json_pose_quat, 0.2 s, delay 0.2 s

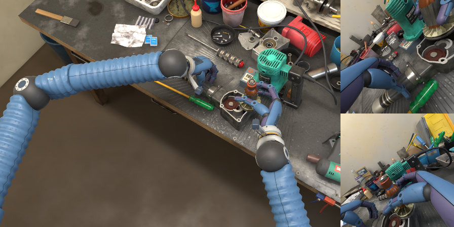R 903 -111 123, 31 91 -26, 95 -32 3, 58, tips 15 5 144, 23 78 142, 6 78 142, -11 79 138. L 899 53 37, -1 -5 -100, -99 14 1, 46, tips 15 -10 144, 23 -71 143, 5 -71 143, -10 -70 137. Camera 355 -340 1109, 32 35 -88, 58 -81 -11
{"right": {"position": [0.903, -0.111, 0.123], "rotation": [0.348, -0.638, -0.470, -0.500], "gripper": 0.058, "thumb": [0.015, 0.005, 0.144], "index": [0.023, 0.078, 0.142], "middle": [0.006, 0.078, 0.142], "ring": [-0.011, 0.079, 0.138]}, "left": {"position": [0.899, 0.053, 0.037], "rotation": [0.022, 0.655, -0.756, 0.015], "gripper": 0.046, "thumb": [0.015, -0.010, 0.144], "index": [0.023, -0.071, 0.143], "middle": [0.005, -0.071, 0.143], "ring": [-0.010, -0.070, 0.137]}}

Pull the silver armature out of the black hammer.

{"right": {"position": [0.903, -0.112, 0.122], "rotation": [0.362, -0.633, -0.459, -0.507], "index": [0.023, 0.079, 0.142]}, "left": {"position": [0.899, 0.052, 0.034], "rotation": [0.020, 0.657, -0.753, 0.017], "gripper": 0.030, "thumb": [0.021, -0.066, 0.139], "index": [0.020, -0.041, 0.131], "middle": [0.005, -0.054, 0.136], "ring": [-0.010, -0.061, 0.135]}}
